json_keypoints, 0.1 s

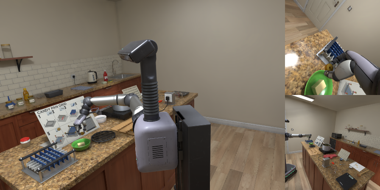R 453 -436 138, -1 -1 -100, 66 75 -1, 10, tips 13 23 104, 13 53 105, 6 38 53, -8 36 47. Base. Camera 132 734 657, -7 -96 -26, -99 9 -8
{"arm": {"points": [453.4, -435.2, 257.7, 442.7, -447.2, 137.8, 462.5, -424.9, 137.5], "thumb": [12.6, 23.1, 104.4], "index": [12.8, 53.3, 105.1], "middle": [5.7, 37.8, 52.6], "ring": [-8.2, 35.9, 46.9]}, "base": [0.0, 0.0, 0.000]}

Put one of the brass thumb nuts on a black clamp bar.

{"arm": {"points": [473.7, -379.0, 253.0, 465.3, -384.9, 133.1, 482.2, -374.3, 133.0], "thumb": [13.6, 35.9, 101.2], "index": [14.8, 40.5, 101.1], "middle": [5.7, 37.8, 52.5], "ring": [-8.2, 36.0, 46.8]}, "base": [-0.1, -0.2, 0.000]}
